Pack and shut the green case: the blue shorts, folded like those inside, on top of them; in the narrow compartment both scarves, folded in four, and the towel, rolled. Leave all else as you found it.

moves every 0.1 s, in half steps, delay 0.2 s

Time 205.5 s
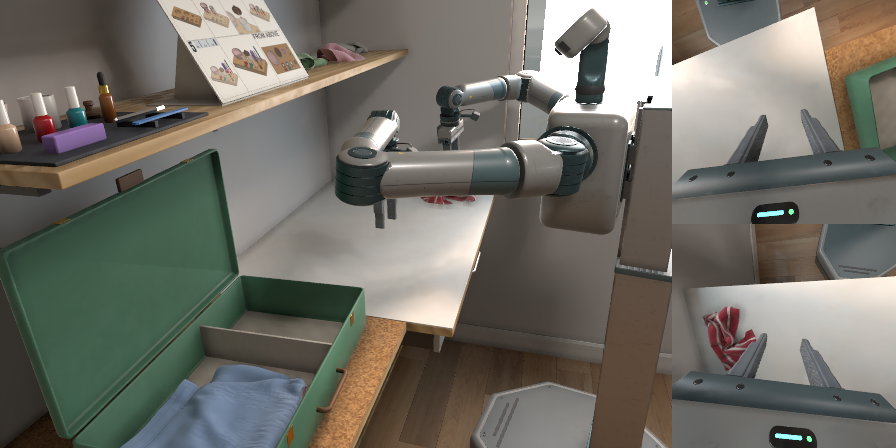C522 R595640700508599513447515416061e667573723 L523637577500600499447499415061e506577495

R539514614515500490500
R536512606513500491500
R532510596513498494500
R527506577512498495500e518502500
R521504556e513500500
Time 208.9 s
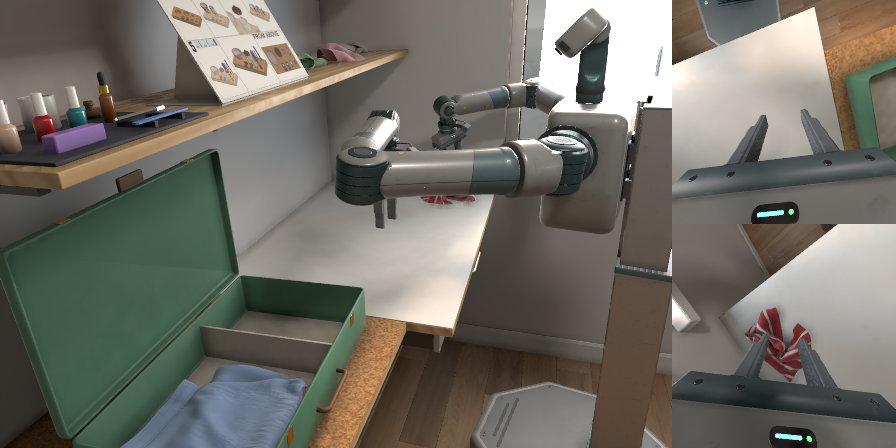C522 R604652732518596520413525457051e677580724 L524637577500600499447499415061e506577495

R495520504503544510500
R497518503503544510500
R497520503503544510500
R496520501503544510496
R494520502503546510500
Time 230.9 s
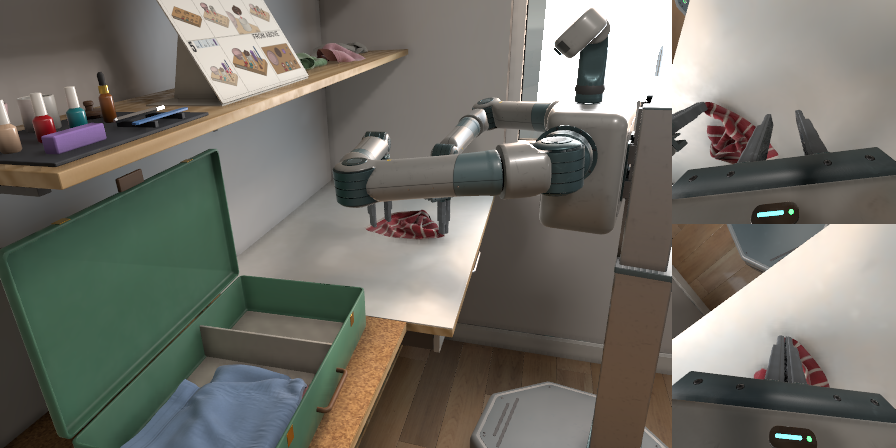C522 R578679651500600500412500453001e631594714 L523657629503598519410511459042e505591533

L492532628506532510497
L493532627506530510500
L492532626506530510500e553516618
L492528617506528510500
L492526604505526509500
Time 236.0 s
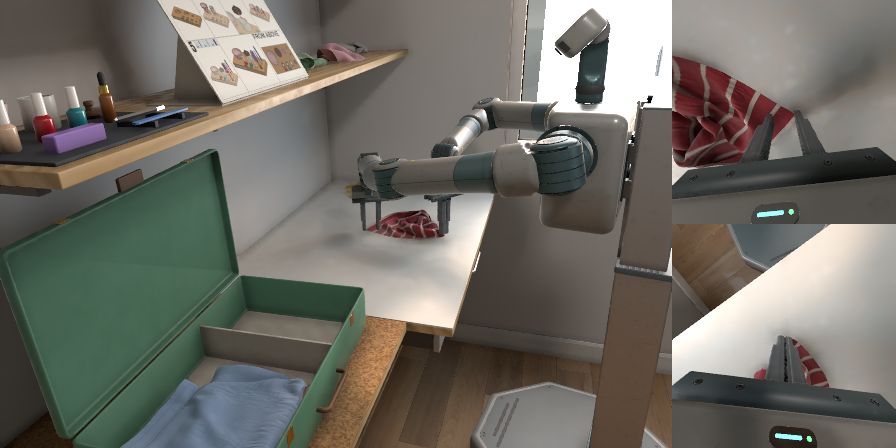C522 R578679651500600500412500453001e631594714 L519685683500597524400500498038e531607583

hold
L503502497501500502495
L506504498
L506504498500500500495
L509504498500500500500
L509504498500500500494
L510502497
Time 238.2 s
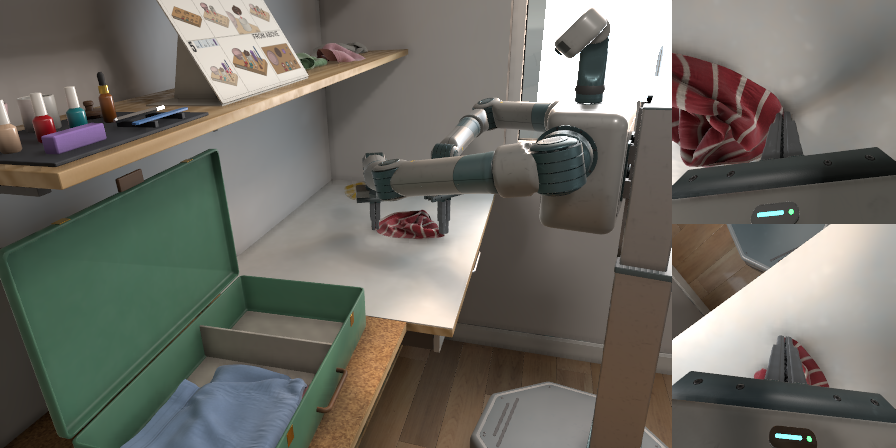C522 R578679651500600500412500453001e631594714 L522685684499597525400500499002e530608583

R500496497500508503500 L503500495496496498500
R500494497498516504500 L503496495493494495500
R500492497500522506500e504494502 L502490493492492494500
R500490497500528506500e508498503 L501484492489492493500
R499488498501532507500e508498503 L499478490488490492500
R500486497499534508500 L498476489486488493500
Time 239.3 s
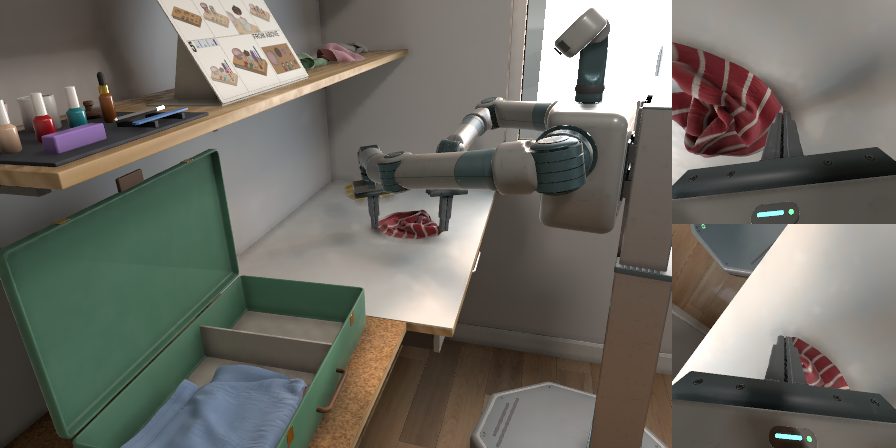C522 R578676651493600500402493482001e634594715 L522681682505599514401506488002e535604589

R500478497501538510500 L503472482485488492500
R500478497501536510500 L502470480485488492500
R503478497499536508500 L500470479488488492500
R502478499499536508500 L502470477488488492500
R502476499499538508500e505496503 L502470477487488490500
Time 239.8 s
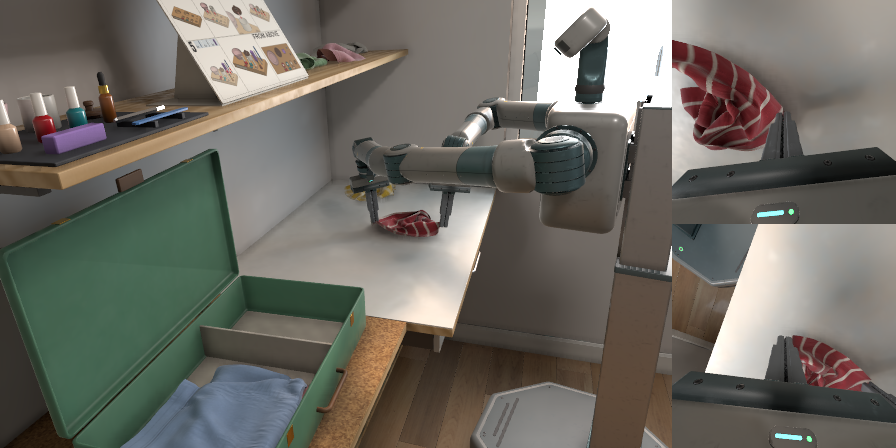C522 R578673651487599503401487507001e636594716 L522676679510599504403511479002e540600594

R502476499499538508500e500492500 L503468476485488492500
R502476499499538508500 L503466476485488492500
R503474497499536508500 L506466474486486493500e574476555
R503474497498530510500 L507466471488482492500e544480530
R503472497497522508500 L507466471491476492500e500488500
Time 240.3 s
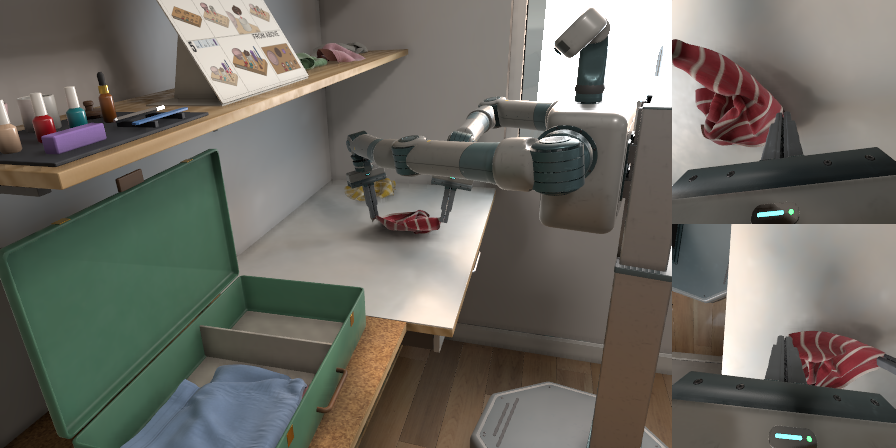C522 R578669651483598506407482532001e636593716 L522670676516599496406514470002e547596601

R503472497495512510500 L504464468492470491500e449494462
R502470496494506508500 L503464463494466490500e422498440
R503468497492504509500 L503464455494464490500e412500428
R504464499492504509500 L505464451494464490500
R507462499492502509500 L504462449495464491500
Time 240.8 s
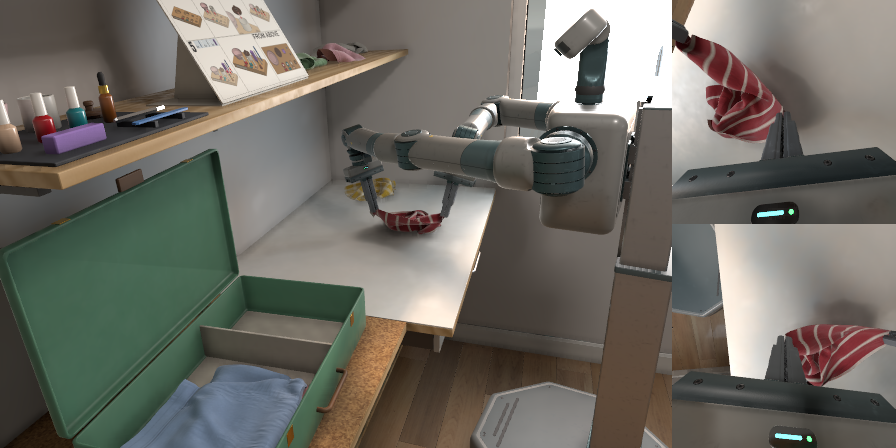C522 R578664651478597506414478546001e639592717 L522664672522597493413516454002e545593600

R509462498492502509500 L504462446495464491500
R507460499492502509500 L503460445497464490500
R506460500492502509500 L502458443495462488500
R506460500492502509500 L500458442495462488500
R506458500492502509500 L499458440494462490500
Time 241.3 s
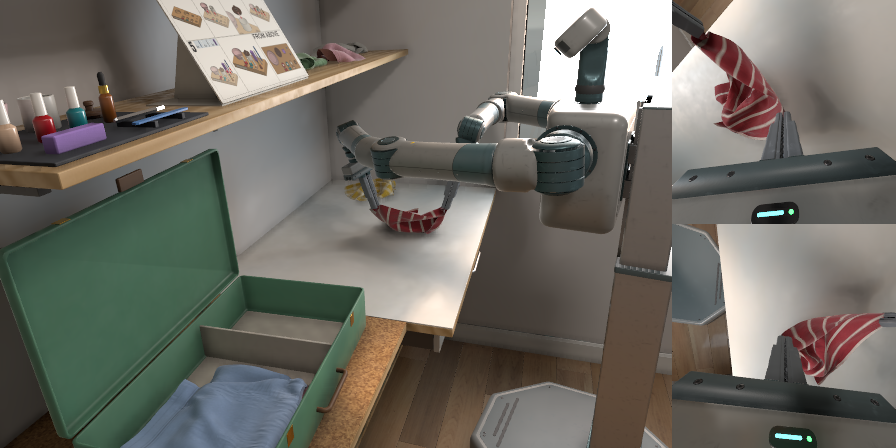C522 R579656651472596501416475549001e646589720 L522657663529596496427519434002e529593584

R506456500494504508500 L500458439494464490500
R506456500494504508500 L500458439495464491500
R504456499492502509500 L500458439495464491500e459498427
R504458499492502509500 L500458439495464491500e462496428
R503458500492502509500 L500458442494464490500e467494431
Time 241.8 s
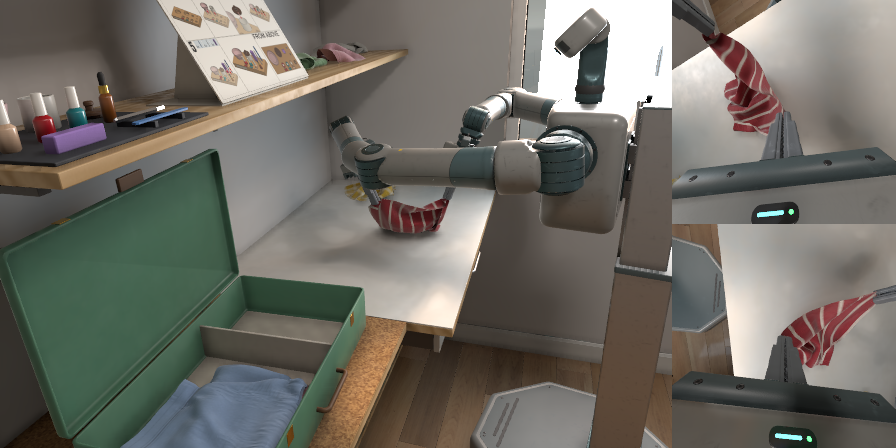C522 R580648652466594497419472551001e654586722 L522649652536593501448521417002e518594568

R503458500492502509500 L502458443494464490500e470494428
R502458499491502508500 L501460446494462490500
R500460497491500508500 L503460448497462490500
R499462496490498503500 L504460449497464490500
R499462496489496502500 L505460451497464490500
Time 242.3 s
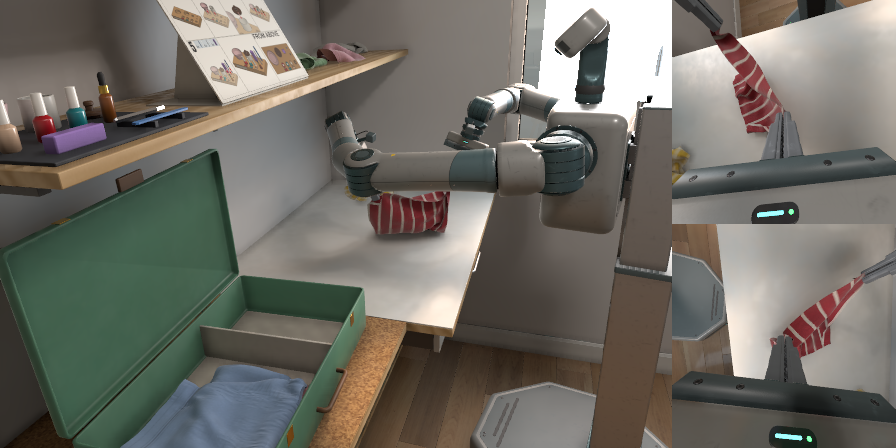C522 R581640652460591492421470554001e661583723 L522641641540591507471520406002e511593553

R499462496487496500500 L508462451497464490500
R497462497487496500500e521486500 L511462451498464489500
R496462495487496500500e518482500 L514462451498464489500
R495462497487494500500e514486498 L515462450498464489500
R493462495487494500500 L518462450498462489500
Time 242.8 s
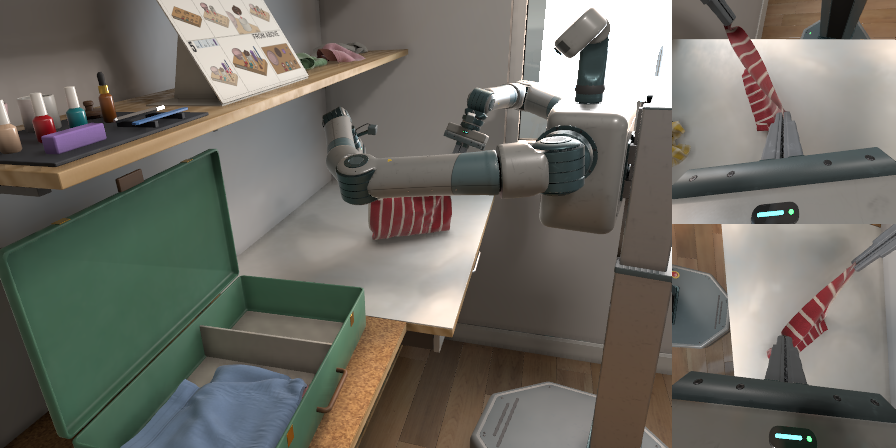C522 R580633652459590484421473555001e667581723 L523634632543589516497519402002e506592539

R493462495487494500500 L518462450497462490500
R493462495487494500500 L521462451497464490500
R492462497487496500500 L521462451497464490500
R492462497487496500500 L522462449498464489500
R492462497487496500500 L524460451499464490500
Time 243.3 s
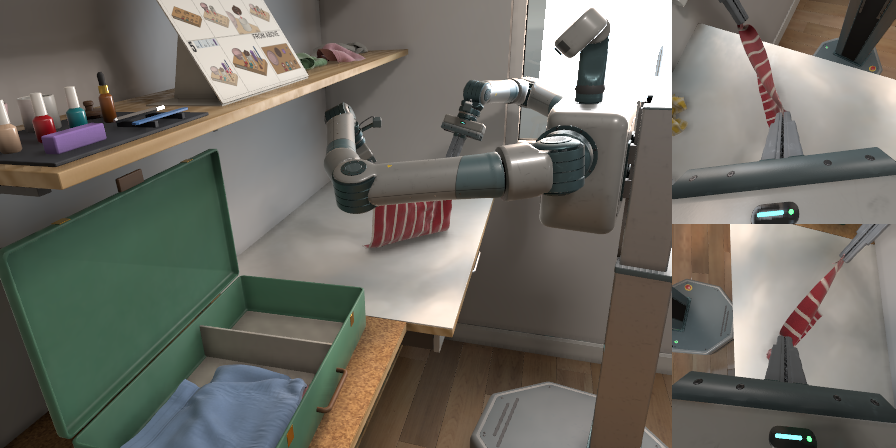C522 R579626652460588474418478553001e670579724 L526627623544586526523517404002e504591524

R489460496487494500500 L525460449499464490500
R489460496487494500500 L526460451497464490500
R489460496487494500500 L526460451497464490500e504480431
R489460496487494500500 L525460452497464490500e505478429
R489458496487494500500 L525460452498462489500
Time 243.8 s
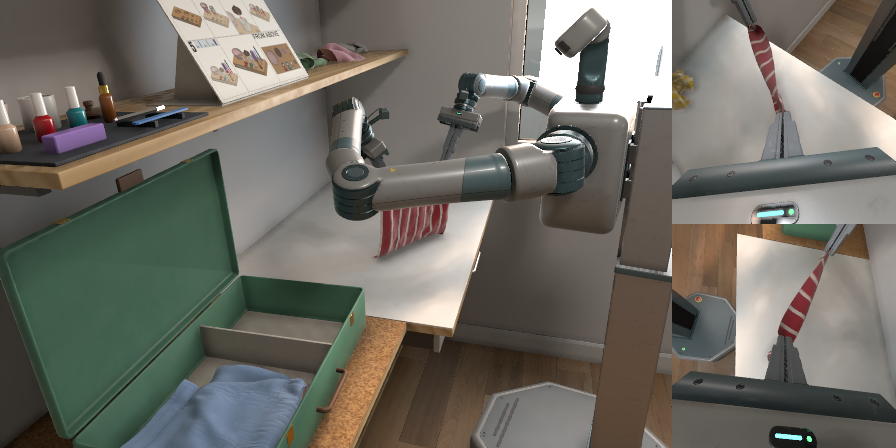C522 R577619651461585465417483552001e671578724 L531619613541584535547513413002e504589509

R489458496489494499500 L525460452498462489500
R489456493487492498500 L526458454501464489500
R489456493489490496500 L526456454501464489500
R488456492488490495500e472490498 L528454455502464490500
R485454489488488495500e465484496 L528454455502464490500
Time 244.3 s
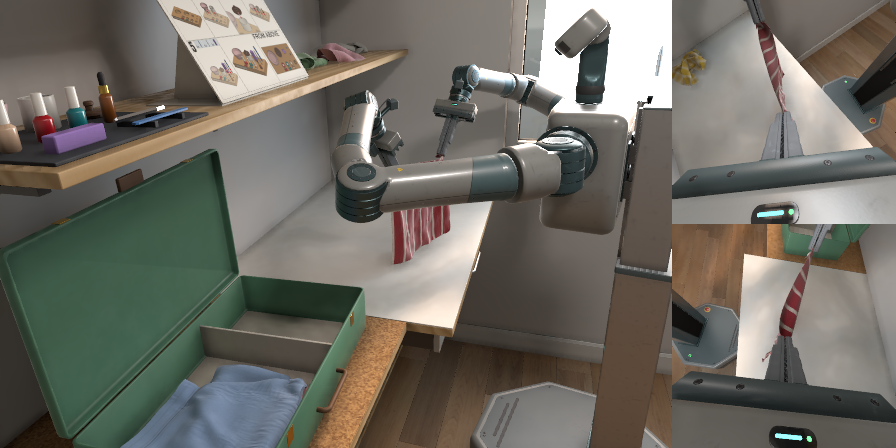C522 R574611651463582456414488550001e669578723 L536612604537582544569508428002e505585494

R484454487488488495500 L530454456502464490500
R483454486488488495500 L530454456504464489500
R481456487488488495500 L530456458504466489500
R484460487490490495500 L527460464502470490500e523464446
R487468490492492497500 L523468472501478492500e527438448
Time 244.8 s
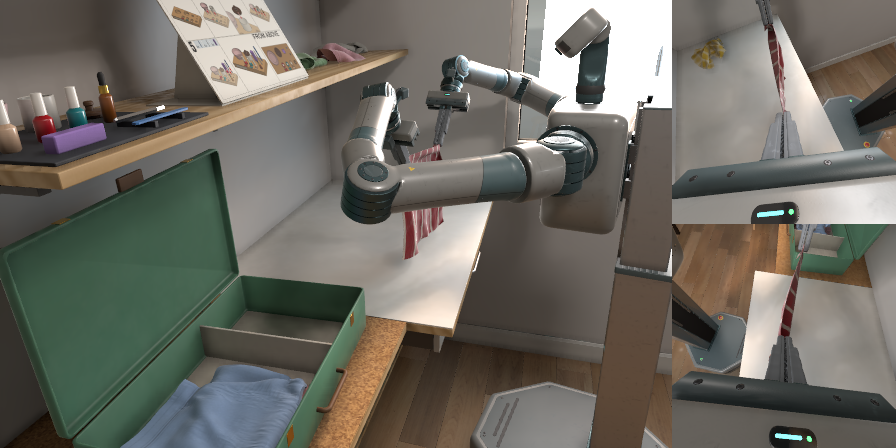C522 R571602649470579447410495544001e663575723 L541603596530579554585504447002e509580481

R492474494495494497500 L519476479500482494500e531422450
R496484495 L511484485e526438462
L508490491
hold
hold
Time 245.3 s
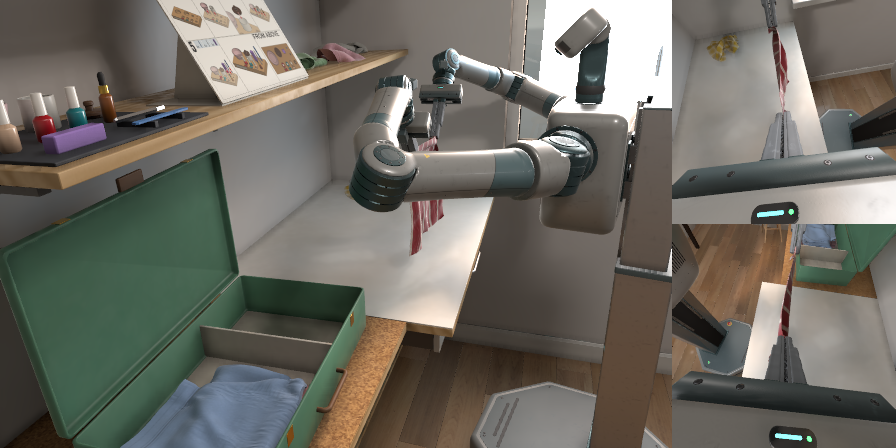C522 R568596648475577441408500539001e657574722 L545597590525577559592500462002e514569470

hold
R503498500
hold
hold
L503498500
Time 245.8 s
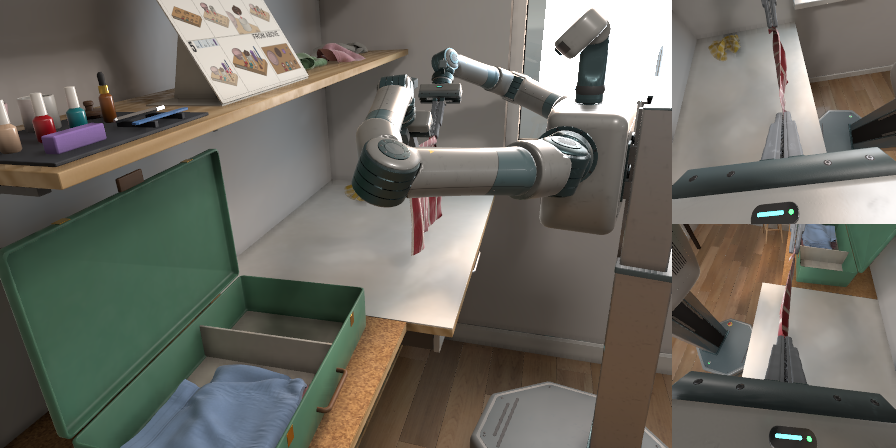C522 R568596647475577441408500538001e657574722 L545597590524577560593500462002e515568469

hold
hold
L503498500
hold
hold
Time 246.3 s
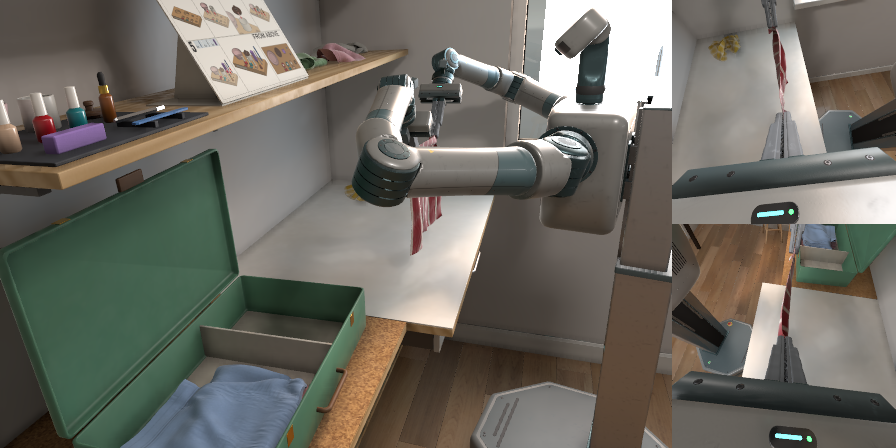C522 R568596647475577441408500538001e657574722 L545597590524577560593500462002e515568469

hold
hold
hold
hold
hold
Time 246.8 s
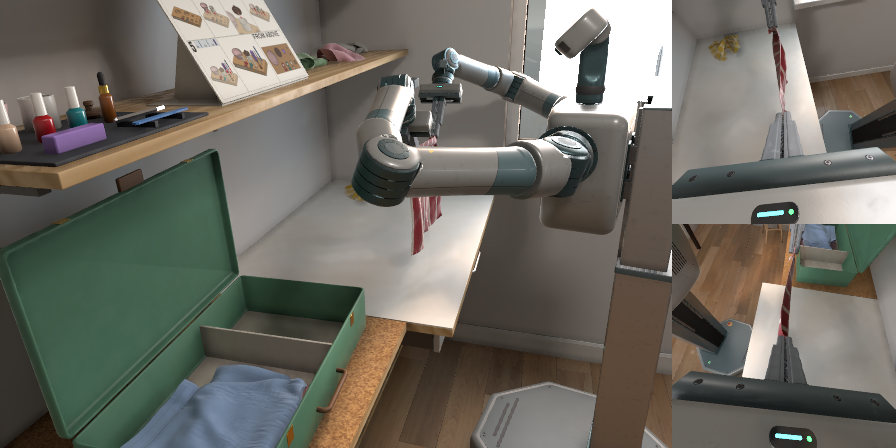C522 R568596647475577441408500538001e657574722 L545597590524577560593500462002e515568469

hold
hold
R498504501 L497504500
R493510504 L491510502500502503500
R482522507503498500500 L482520507500506506500
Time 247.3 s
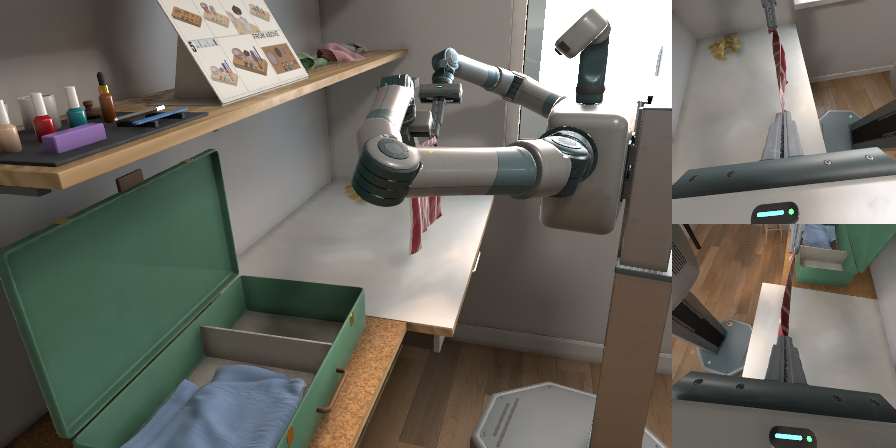C522 R568596647475577441408500538001e657574722 L545597590524577560593500462002e515568469

R475530511504498499500 L474528512499510508500
R468542515506500498500 L466538513498512510500
R463548516507500496500 L461546515498512513500e489514520
R462554517507500496500 L459550514496512514500e489512520
R460554518 L461554515497514515500
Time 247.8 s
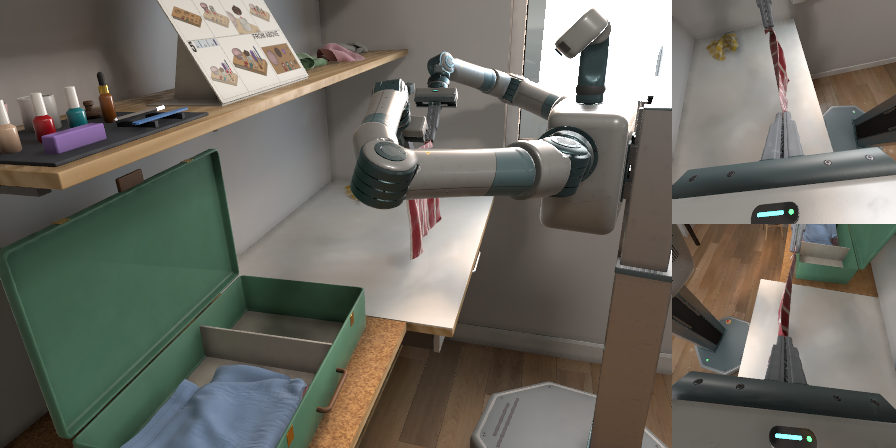C522 R565600649476578442407500538001e654576721 L541601592524578558591503458002e514570471

R462556517506500498500 L461554515
R463558516504500499500 L463556516499508508500
R463558516 L462556514
R463556516 L462556514
R462550517500500497500 L461552515499500498500
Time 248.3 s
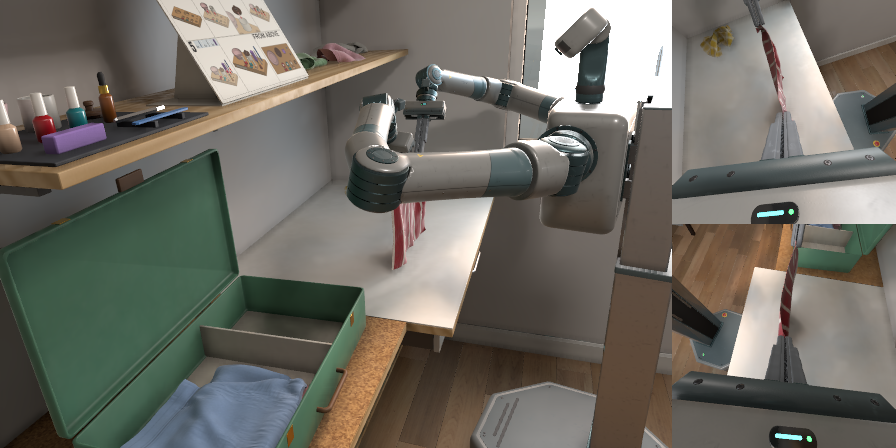C522 R556611652478580445407500538001e647579720 L533612595523580555587509451002e512573475

R456544519499500496500 L455544518497500497500
R450540522498500494500 L450538522498500494500
R446536523498500494500e449512483 L446536523498500494500
R444534524498500494500 L444534521498500494500
R446534523499502493500 L444534521498500494500
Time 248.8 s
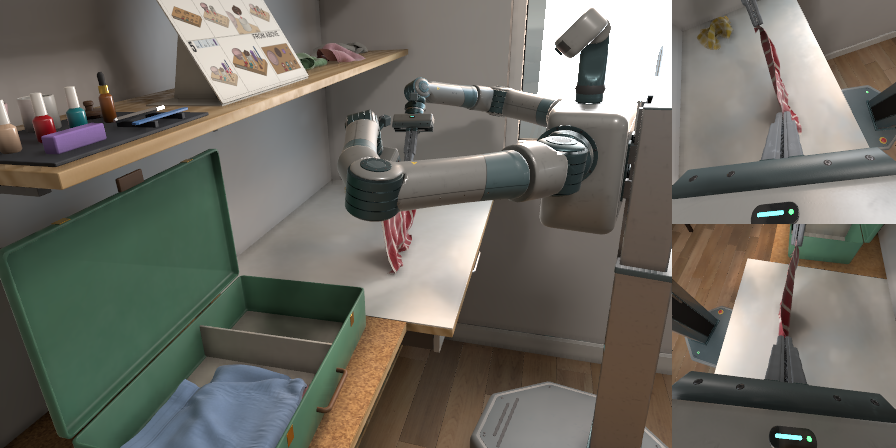C522 R548622656480581444407502537001e641585718 L524622598524581554586508450002e510578478

R447534521 L446534523e489514533
R449538523 L447536521497498497500
R450540522500500497500 L450540522
R450542522 L450542522497498500500
R450542522500500497500 L449542520497500500500
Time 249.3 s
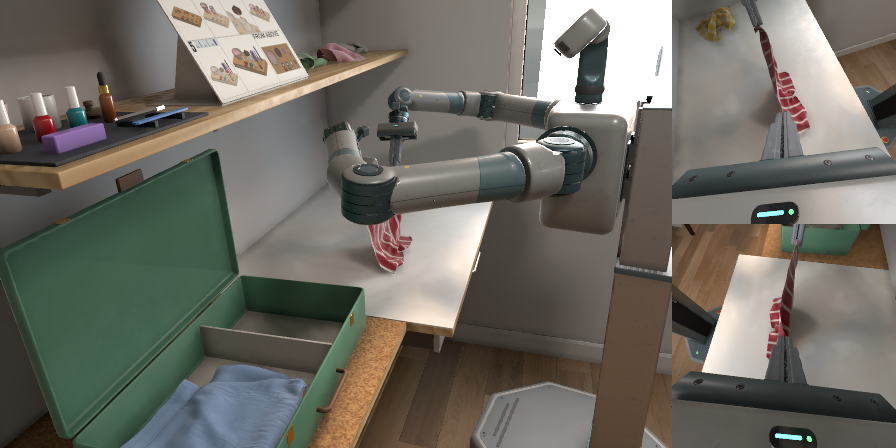C522 R537629661483581443408507538001e631587714 L513629603528580553586503449002e508582484

R452544520503500497500 L450544519497500500500
R452544520 L452544520497500500500
R453546519503500497500 L453544519
R453546519 L453546519497500500500
R454548521 L453548519
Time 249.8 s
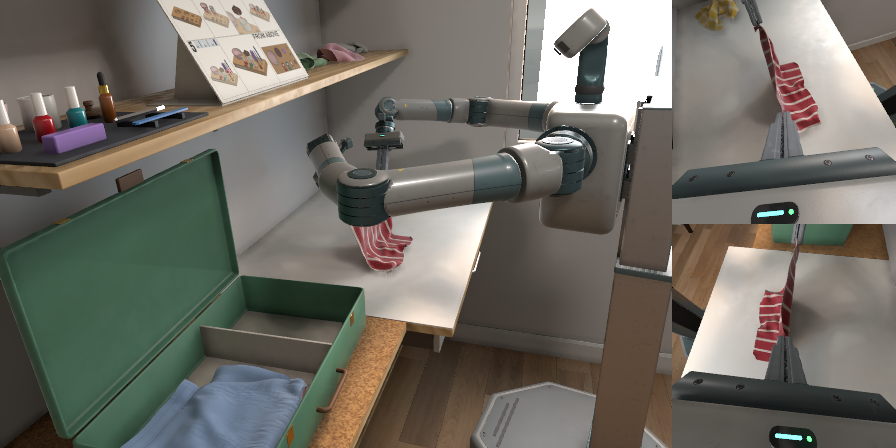C522 R526638665485581444408508537001e622591709 L503638607529581551586501450002e506586490

R454548521502500499500 L454550521497500500500
R456550519 L456550519
R460546518503500497500 L460546518
R466542516 L465542514498498501500
R474534512 L472534511
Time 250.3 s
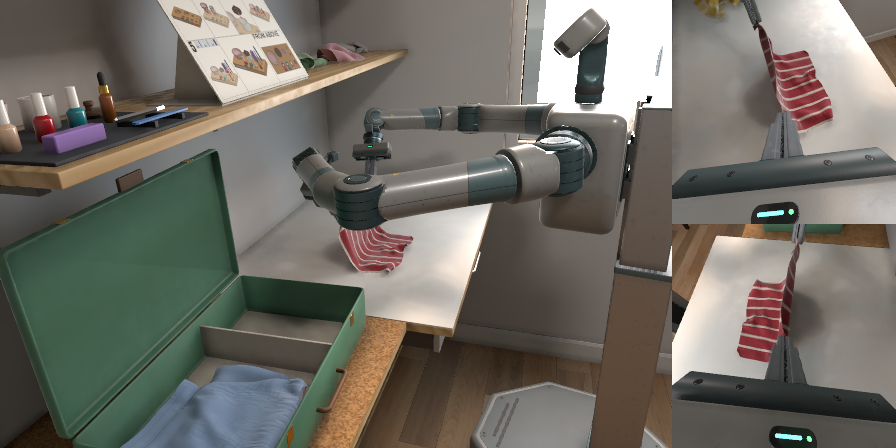C522 R516647669486581444408510537001e612595703 L493648611530582550586500449002e505591498

R481526508 L480524507498500501500
L488514505
hold
R501500502 L501500502
hold
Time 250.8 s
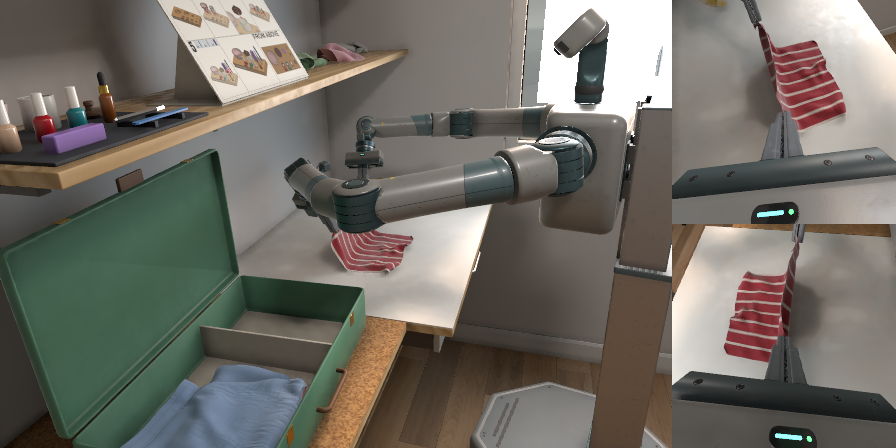C522 R511655671487582445408510537001e605597697 L487655613529582549586500449002e505595503

hold
hold
R509498498501500502500 L509498498498500501500e500494503
R515498495503500503500 L515498495501500504500e499490496
R526500493505500506500 L525498495502500509500e501490483
R533500490506500510500 L533498493502500511500e503496476
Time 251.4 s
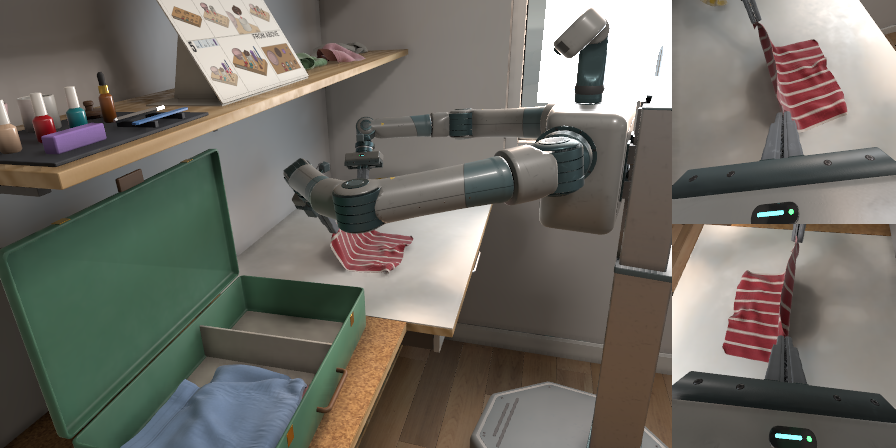C522 R510655671487582445408510537001e605597697 L487655614529582549586500449002e504595503

R542500488509500513500 L542498490503500516500e504494470
R546498487510500515500 L546498487503500519500
R548500485511500516500 L548500488504500520500
R548500485510500518500 L548498488504500520500
R547500484510500518500 L546500487504500520500
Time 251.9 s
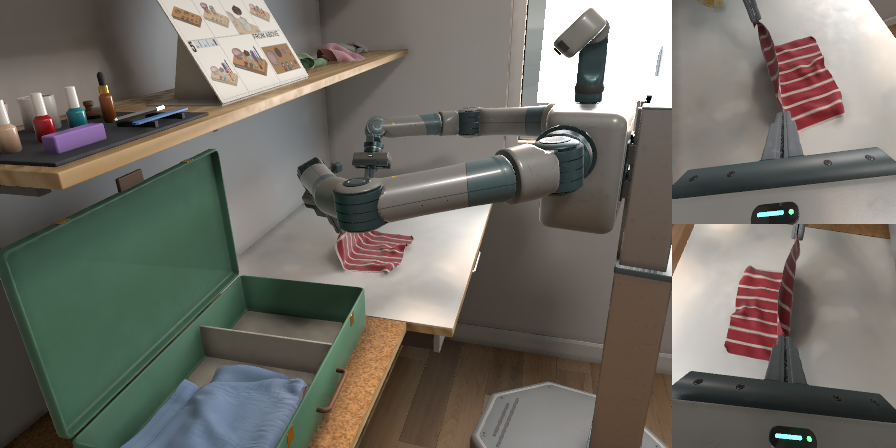C522 R516655670481584449407501538001e615598705 L493655612522584550586508449002e505593497

R545500485510500518500 L544500486504500520500
R542500485510500518500 L542500488504500520500
R539500485510500518500 L539500487504500520500
R538502486510500518500 L539504487504500520500
R536504487508500519500e552502521 L536506487506500519500
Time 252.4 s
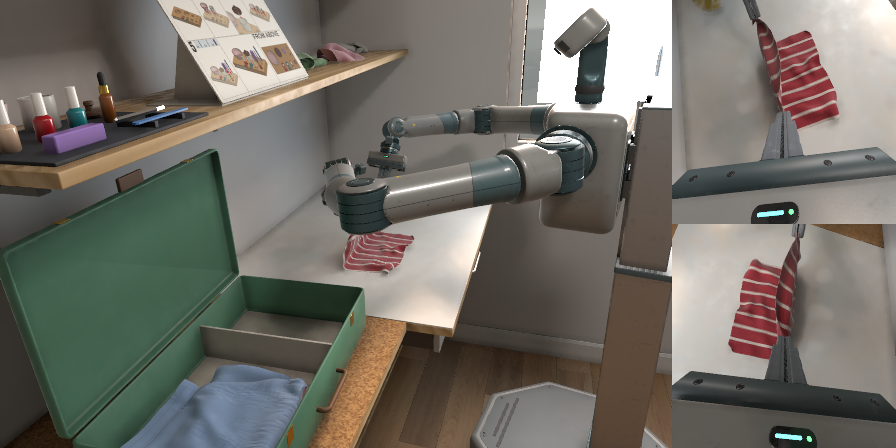C522 R525656667470585456408487538001e629598712 L502656610510585552584521450002e506591490

R534508487508500519500 L534508487508500519500
R534512487508500519500 L534512487508500519500
R531514487508500519500 L531514487508500519500
R531518487508500519500 L531518487508500519500
R529520488507500520500 L528518487508500519500e507518484
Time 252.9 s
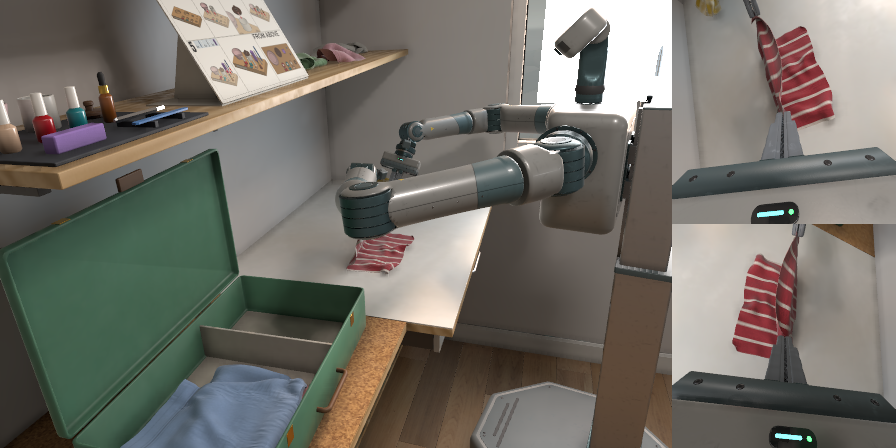C522 R532657664459583461411473537001e640599717 L508657607498583556580534451002e508592485

R529520488507500520500 L529520488508500519500e507524484
R526520488507500520500 L529520488508500519500e510538487
R526522488508500519500 L529522488508500519500e513554484
R526524488508500519500 L528524489508500519500e517570483
R528526489508498519500 L526526488508500522500e520578480
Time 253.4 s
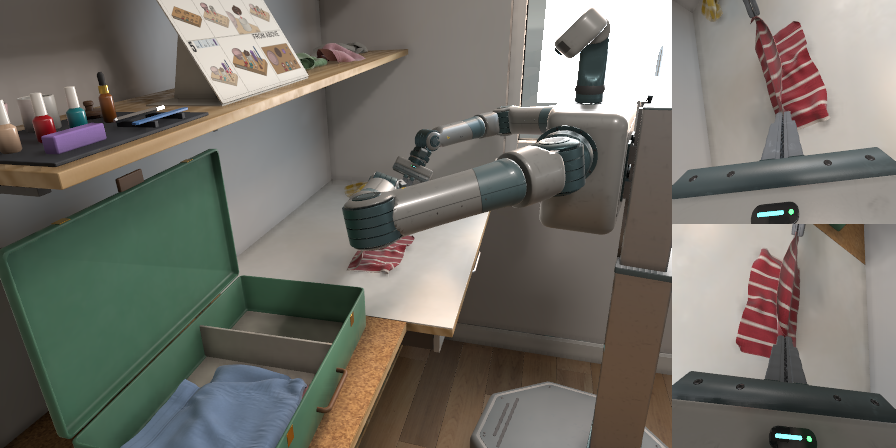C522 R537661662449579466415460535001e650602719 L514661605488579560575547454002e510596481

R526528488507498520500 L525528489508500522500e524584482
R526530488507500520500 L525530489508500522500e527584482
R525532489507500520500 L523532490508500519500e533588483
R523534490508500519500 L523534490508500519500e535586483
R521538490508500519500 L522538492508500519500e540588482
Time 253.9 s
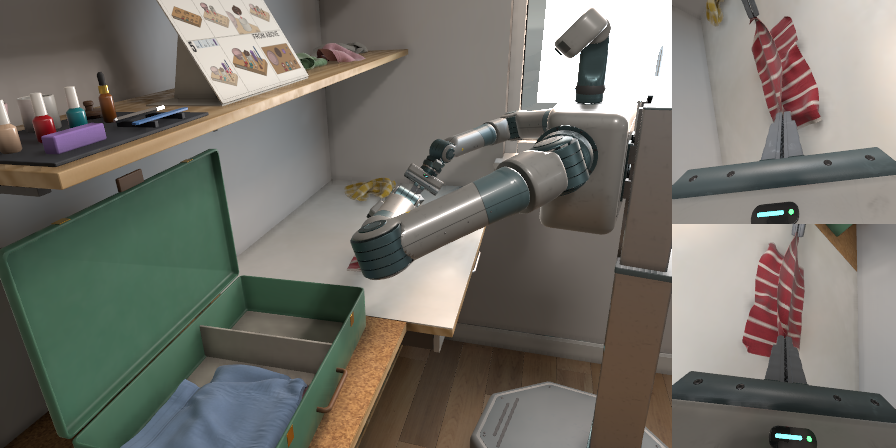C522 R542667660439573469421447532001e658608720 L519667603477573564568559456002e514611478

R521542490508500519500 L519542492508500519500e544588481
R518544493507500518500 L516544491508500519500e548586480
R513542494506500516500 L515542493507500518500e550580481
R510534494505500515500 L510536494506498513500e542566485
R507528496503500510500 L507528496505498509500e535552489
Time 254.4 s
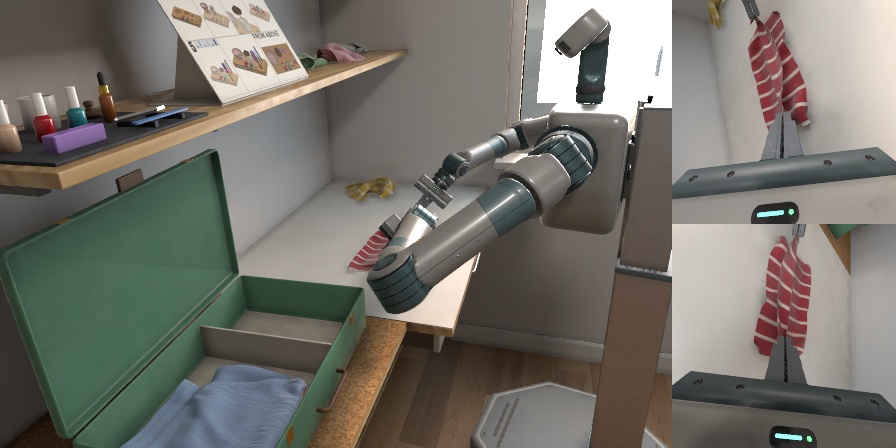C522 R546675659430566473429436529001e666617719 L523675602469566568559570459002e521628474

R506516498 Le523532493
L503508497501500504500
L502502499
L502500499
hold
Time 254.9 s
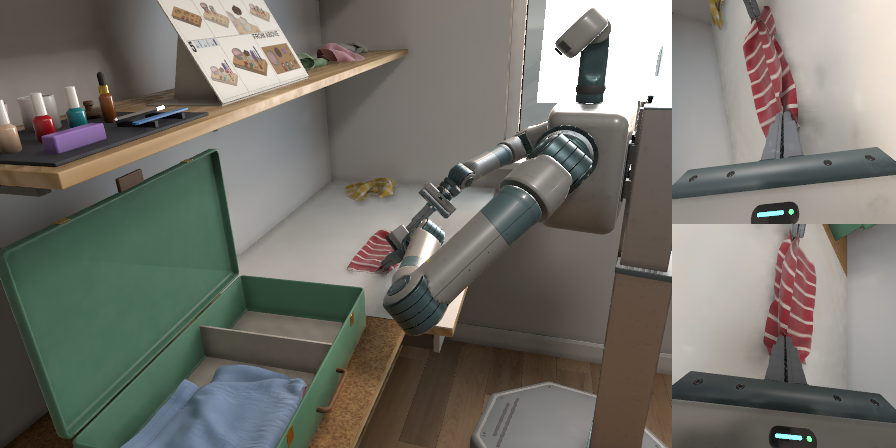C522 R547680658426562474433431528001e670623717 L524680601464562570555574462002e528637472

hold
hold
hold
R500498497
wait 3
R504500499 L505500496502500499500
R509502498 L506502495500500497500e506508495
R513504497500500497500 L509502492e512514492
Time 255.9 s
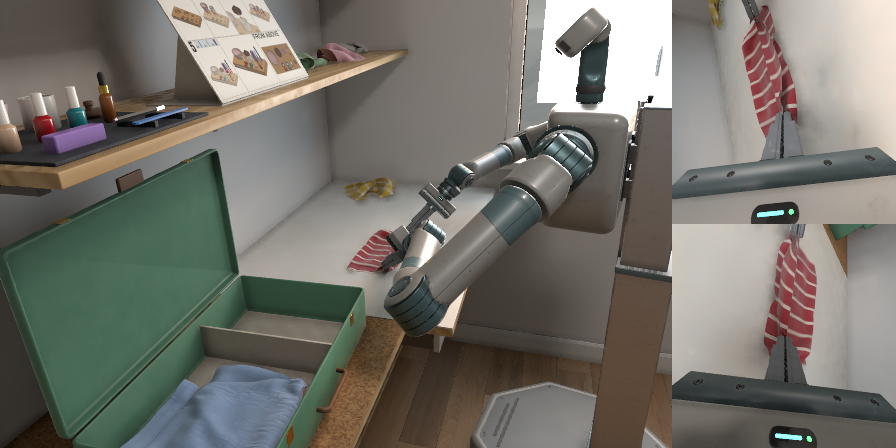C522 R547680658426562475433431527001e669623717 L524680601464562570554575462002e528638472

R513504497 L511504491499500496500e515518493
R513504497499500496500 L512504490e515516493
R513502497 L511504491e515516493
L508502493499500498500e510510497
R506500498 Le506506498
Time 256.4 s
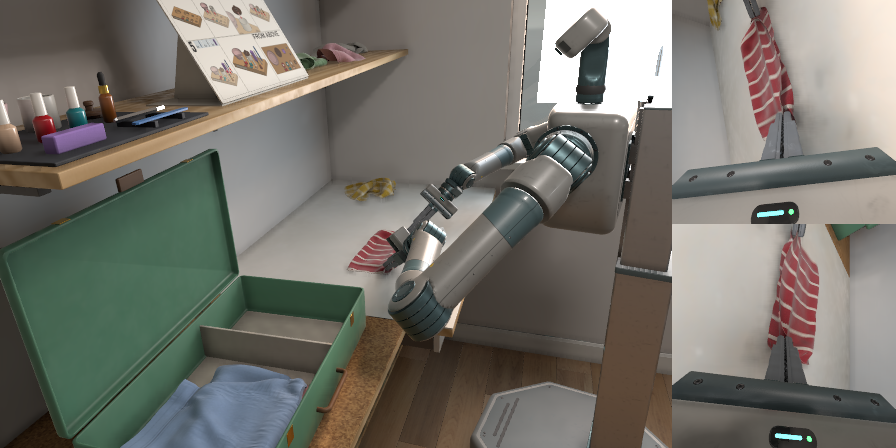C522 R549681657427563474432432528001e670623717 L525681600466563570556573461002e530640470

hold
hold
hold
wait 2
R503498500500500500510 L502498499500500500510
R503498500500500500507 L502498499500500500507
